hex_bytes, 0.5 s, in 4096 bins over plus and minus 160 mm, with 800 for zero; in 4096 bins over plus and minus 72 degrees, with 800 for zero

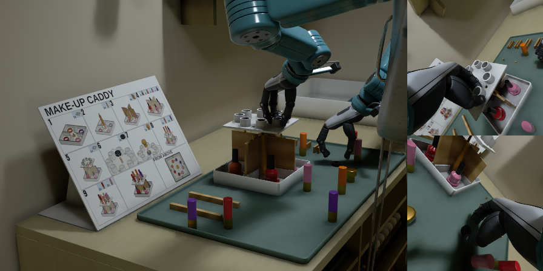R 360 519 1548, 0 100 0, -92 0 39, 41, tips 15 19 125, 24 75 125, 6 75 126. L 176 379 1407, -5 100 6, 60 8 -80, 19, tips 17 -29 124, 24 -62 126, 6 -62 125. Base. Camera 562, -1 28 96, 100 2 0

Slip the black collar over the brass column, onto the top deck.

80080080080080080090F8008008008008008008008008007FF81A89C800800800F747E87F9803800800800800800800800800800
